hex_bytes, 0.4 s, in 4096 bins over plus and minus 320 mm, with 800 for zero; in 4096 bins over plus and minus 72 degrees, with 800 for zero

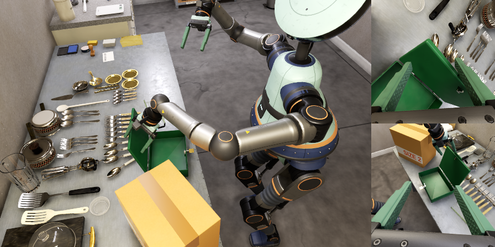R -2 594 1056, -32 54 -78, -91 5 41, 80. L -243 809 715, -54 84 -3, -73 -45 52, 80. Camera 1018, -4 71 71, 100 5 0

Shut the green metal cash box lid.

8008008008008008000007446EF728792850803000
